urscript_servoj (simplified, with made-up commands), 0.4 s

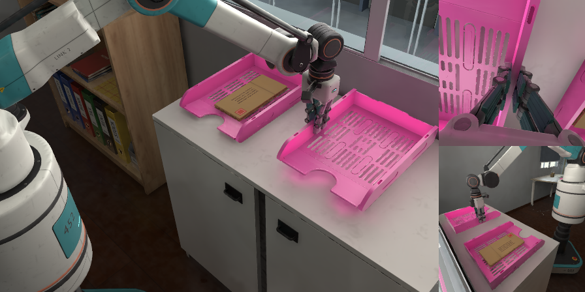R joints -24 69 129 0 90 -21, 751 328 65, 0 0 -100, -71 71 0, 10. Torso joints 189. Camera 565 -680 894, -7 74 -66, 100 2 -8
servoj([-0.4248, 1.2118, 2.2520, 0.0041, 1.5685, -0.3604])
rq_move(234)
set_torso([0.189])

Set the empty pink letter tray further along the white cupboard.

servoj([-0.3355, 1.2694, 2.1761, -0.0023, 1.5641, -0.4483])
rq_move(255)
